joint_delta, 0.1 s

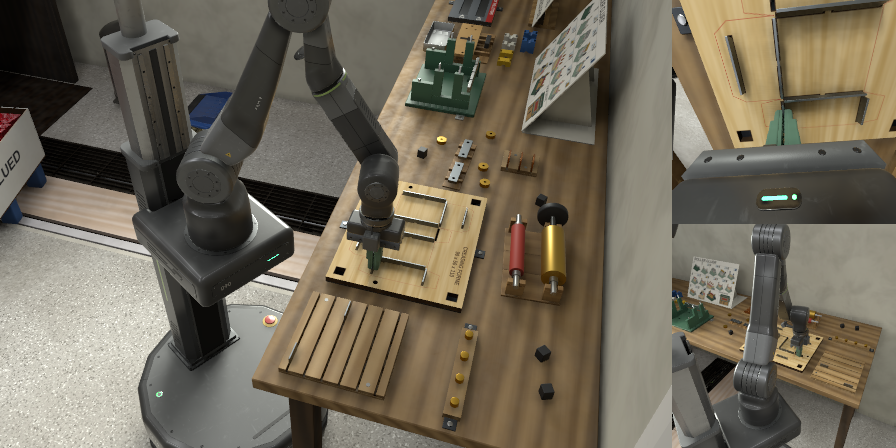R joints -41 35 113 0 32 -80, 369 181 16, 0 0 -100, 86 51 0, 2. Torso joints 474. Base. Camera 1048 -541 1039, -55 49 -68, 67 74 0

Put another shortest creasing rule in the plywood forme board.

R500502500500498500516 B500500500
